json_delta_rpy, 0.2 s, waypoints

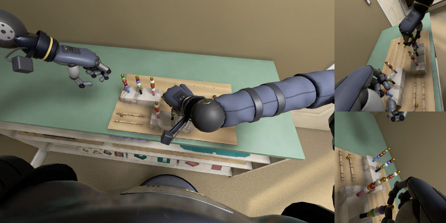R 401 25 157, 30 -2 -95, 68 71 19, 1, tips 20 34 106, 22 55 108, 7 45 62, -10 43 56, -22 42 51. L 399 279 241, -5 -4 -100, -58 81 0, 11, tips 18 -29 106, 18 -65 108, 6 -43 74, -10 -41 66, -22 -39 60. Base. Head 8 60. Camera 116 10 609, 50 7 -86, 14 -99 0

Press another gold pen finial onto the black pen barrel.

{"right": {"position": {"x": 0.1, "y": 0.1, "z": -4.1}, "grip": 0.00, "thumb": {"thumb_x": 1.2, "thumb_y": 10.0, "thumb_z": -5.9}, "index": {"index_x": -0.8, "index_y": -9.6, "index_z": -6.0}, "middle": {"middle_x": 0.0, "middle_y": -0.3, "middle_z": 0.6}, "ring": {"ring_x": 0.1, "ring_y": -0.4, "ring_z": -0.1}, "little": {"little_x": 0.7, "little_y": -0.9, "little_z": 0.3}}, "left": {"thumb": {"thumb_x": -0.3, "thumb_y": 0.0, "thumb_z": 0.6}, "index": {"index_x": -0.2, "index_y": 0.4, "index_z": -0.1}, "middle": {"middle_x": 0.1, "middle_y": -0.1, "middle_z": -0.3}, "ring": {"ring_x": -0.1, "ring_y": 0.1, "ring_z": -0.2}, "little": {"little_x": 0.4, "little_y": 0.3, "little_z": -0.3}}}
